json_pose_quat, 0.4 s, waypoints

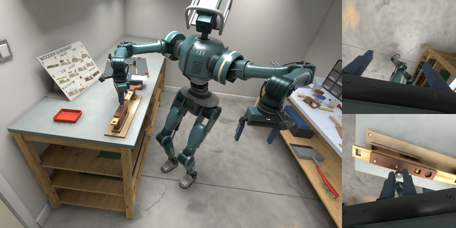R 519 -101 147, 0 1 -100, -31 -95 -1, 17. L 353 535 268, -1 0 -100, 71 -71 -1, 110. Base. Camera 931 649 690, -60 -55 -58, -73 68 10
{"right": {"position": [0.519, -0.101, 0.147], "rotation": [0.005, -0.988, 0.156, 0.000], "gripper": 0.017}, "left": {"position": [0.353, 0.535, 0.268], "rotation": [0.004, -0.924, -0.382, 0.003], "gripper": 0.110}, "base": [0.000, 0.000, 0.000]}

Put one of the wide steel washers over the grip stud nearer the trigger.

{"right": {"position": [0.521, -0.097, 0.144], "gripper": 0.000}}
